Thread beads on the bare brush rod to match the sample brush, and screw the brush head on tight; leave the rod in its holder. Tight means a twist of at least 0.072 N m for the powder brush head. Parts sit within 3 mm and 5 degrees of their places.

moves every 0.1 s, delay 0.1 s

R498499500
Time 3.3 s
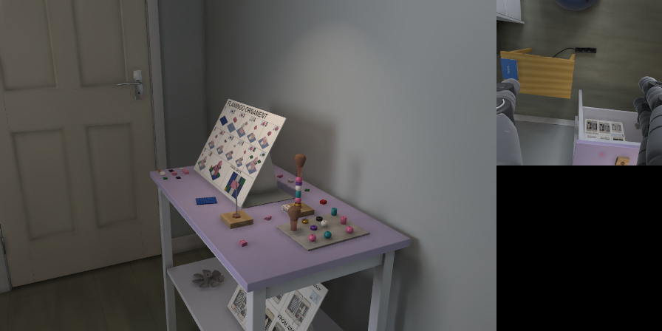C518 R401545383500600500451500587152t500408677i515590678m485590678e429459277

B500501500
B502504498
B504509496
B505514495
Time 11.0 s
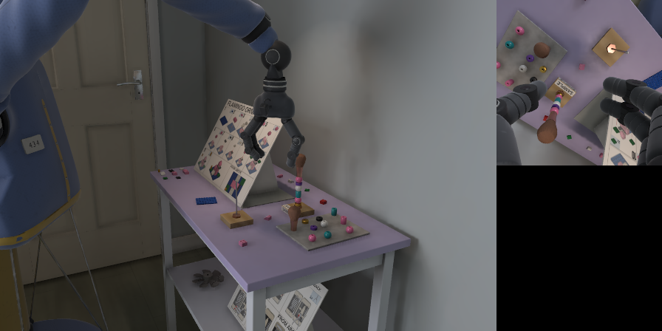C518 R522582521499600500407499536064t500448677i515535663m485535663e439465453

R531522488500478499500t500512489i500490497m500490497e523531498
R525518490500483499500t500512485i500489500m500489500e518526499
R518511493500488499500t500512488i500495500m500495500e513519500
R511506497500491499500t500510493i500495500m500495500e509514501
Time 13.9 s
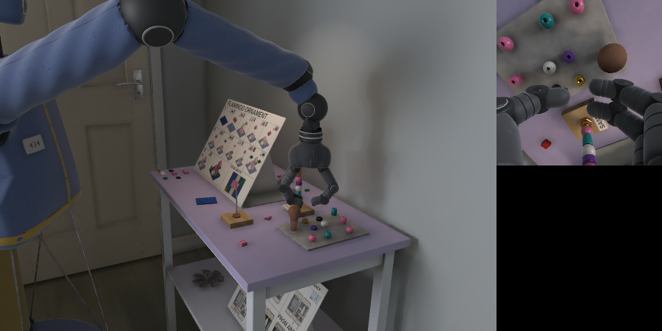C518 R542614516500600500400500508020t500478658i515521660m485521660e457493453

R498506501
hold
hold
R500506500
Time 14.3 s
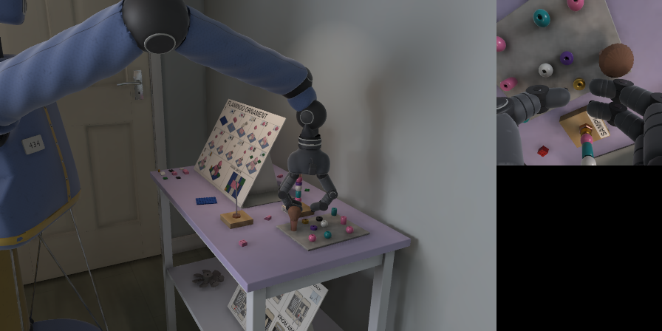C518 R542616516500600500400500508020t500478658i515521660m485521660e457494453

R501512500t500502500i500499500m500499500
R500515501i500498500m500498500
R499512501t500503499
R499509501t500505498i500496499m500496499
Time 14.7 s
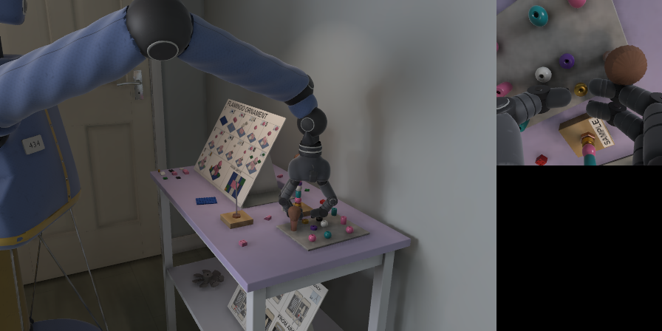C518 R542621516500600500400500508018t500479658i515519660m485519660e458497453

R499505501t500501500i500499500m500499500
R499502501t500502499i500498499m500498499
Rt500498502i500501501m500501501
Rt500498501
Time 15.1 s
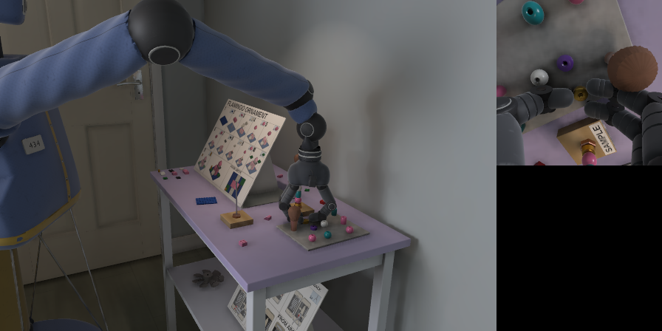C518 R542624515500600500400500508015t500480658i515518660m485518660e459499452

hold
Rt500504500i500496500m500496500
Rt500505500i500495500m500495500
Rt500505500i500495500m500495500
Rt500504500i500495500m500495500
Rt500503500i500495500m500495500
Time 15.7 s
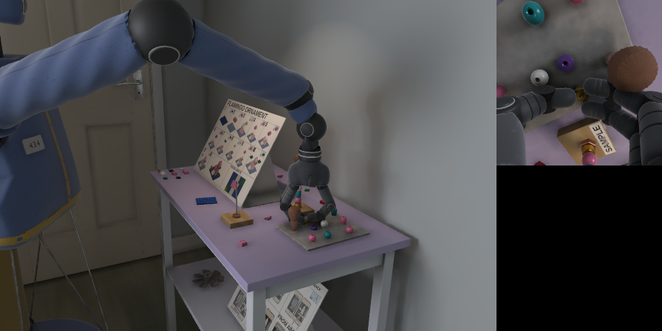C518 R542624515500600500400500508005t500485659i515513660m485513660e459499452

Rt500498500i500500499m500495500
Rt500500499i500499499m500498499
Rt500503498i500498498
Rt500505498i500497499m500500499
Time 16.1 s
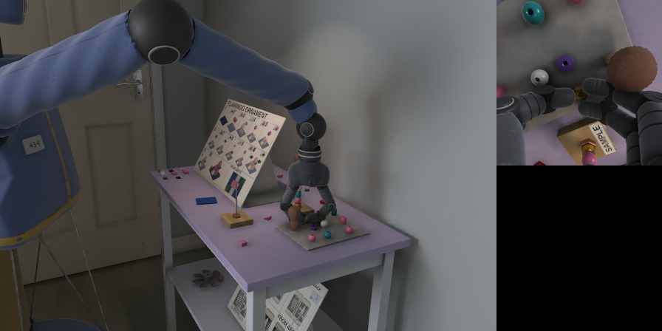C518 R542624515500600500400500508005t500484659i515513660m485510660e459499452

Rt500503499m500501500
Rm500500499
R499498501t500503498
R499494501
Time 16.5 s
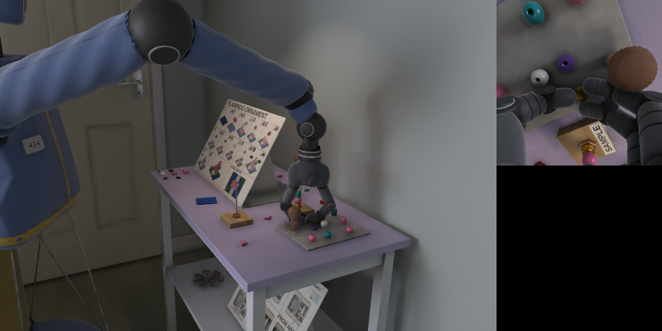C518 R542624515500600500400500508004t500485659i515513661m485511660e459499452

R499488501m500499500
R499478501
R497469501
R491458501500499500500
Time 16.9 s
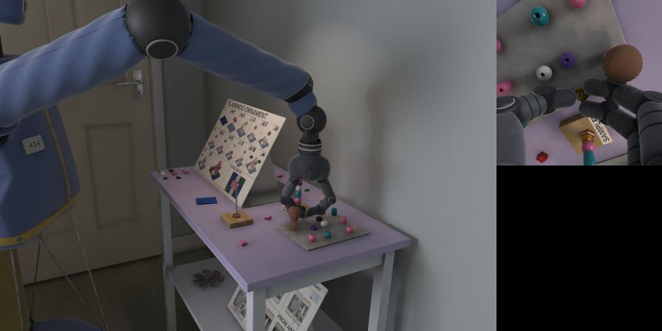C518 R542616516500600500400500508004t500485659i515513661m485511660e457494452

R482452502500498500500e485471496
R469457504500496500500i500496498e482470491
R458466506500495501500e481474485
R452475505500494501500t500504498i500495498
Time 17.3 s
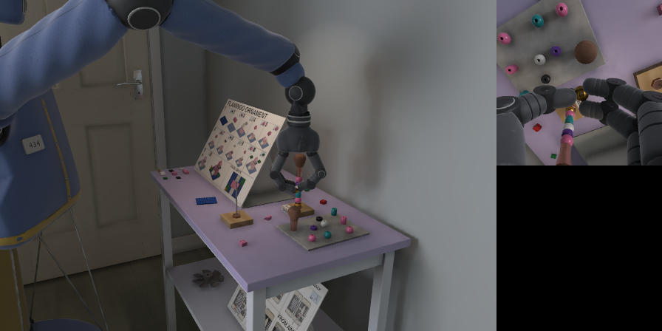C518 R530598517501600500400501502004t500485659i515513661m485511660e448481446

R449480506500493501500
R447485506500493501500
R446489507500494501500i500495497m500498499e485487482
R453493505499494501500
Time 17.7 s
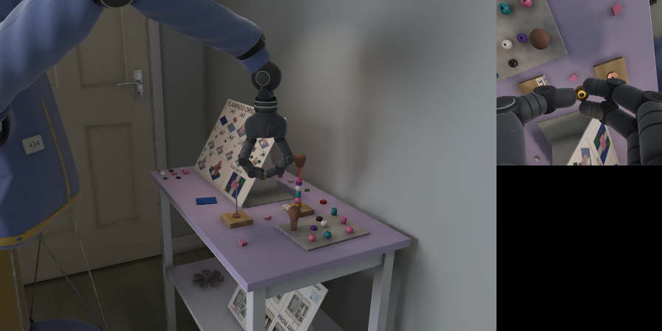C518 R508592519501600500400501493004t500485659i515513661m485511660e440474437

R461496505500495502500
R472500504500497502500
R481500503500498501500
R490499502
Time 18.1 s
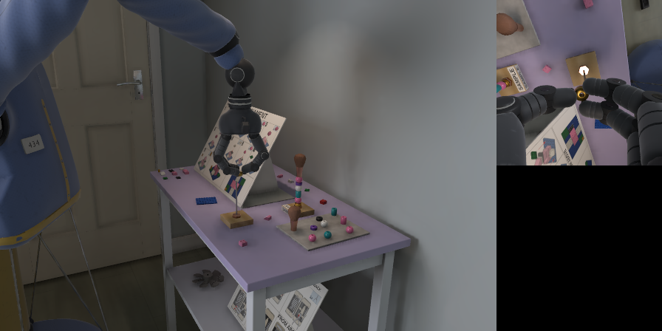C518 R495591521501600500401501487004t500485659i515513661m485511660e437471433

R496499501
R499500501500500501500
hold
hold
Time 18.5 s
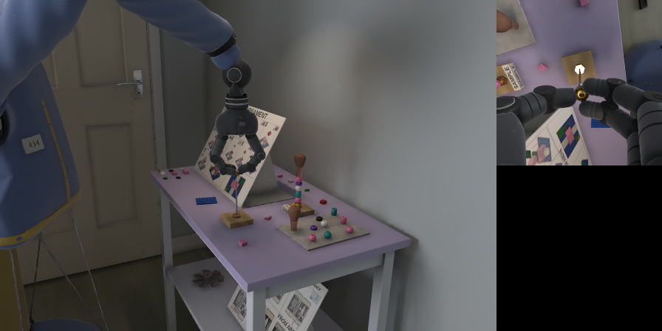C518 R494591521500600500401500487004t500485659i515513661m485511660e437472433

R499501501
R499503501
R500504501
R500504501
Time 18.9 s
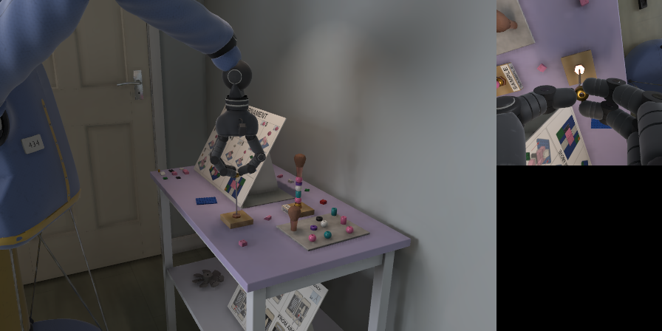C518 R494593521500600500401500487004t500485659i515513661m485511660e438472433

R500504501
R499504500
R499505500
R499505501
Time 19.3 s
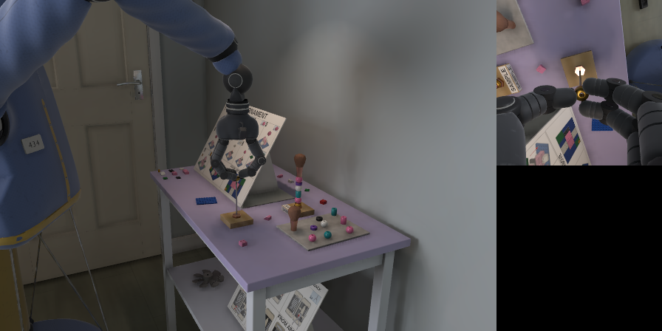C518 R494595521500600500401500487004t500485659i515513661m485511660e439474433

R499504501
R499503501
Ri500494497m500499500
R499500501
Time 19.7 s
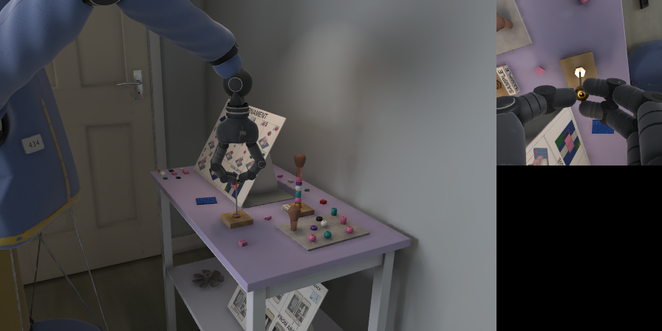C518 R495597521500600500401500487004t500485659i515513661m485511660e439475433

hold
hold
R499507501e503503502
R499516501
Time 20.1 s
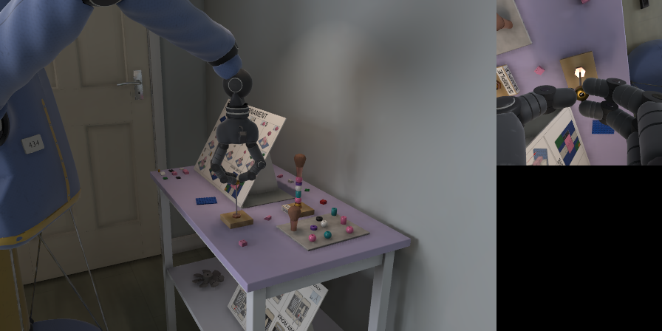C518 R494598521500600500401500487004t500485659i515513661m485511660e440475433

R499525502
R500530501
R500532500
R499531501
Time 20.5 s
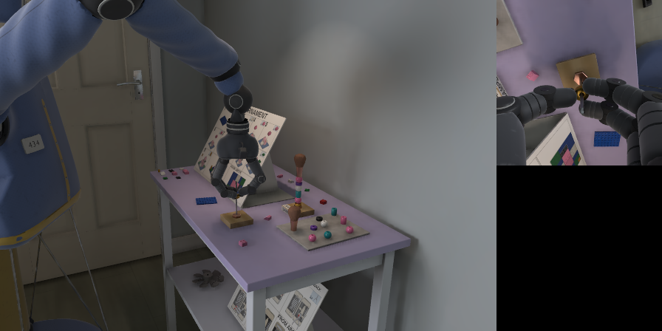C518 R495611521500600500401499487004t500485659i515513661m485511660e445482433

R498524501e509515501
R498516501e506510502
R499508501e504507500
R499505501e503506500
